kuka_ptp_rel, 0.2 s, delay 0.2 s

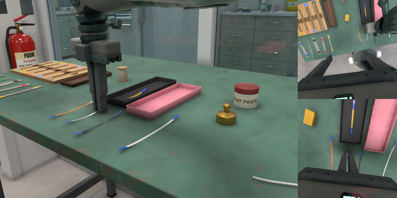R joints 88 -6 -95 78 -91 85 -97, 564 167 15, 0 0 -100, 2 -100 0, 7. L joints -23 131 32 120 124 -74 45, 467 340 250, 0 0 -100, 0 -100 0, 128. Torso joints 671. Camera 157 -372 272, 69 63 -34, 67 -74 -2

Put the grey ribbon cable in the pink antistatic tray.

R: PTP_REL {A1 1.31, A2 0.18, A3 0.98, A4 0.18, A5 1.08, A6 1.09, A7 -0.12}
R: GRIP(8.0)
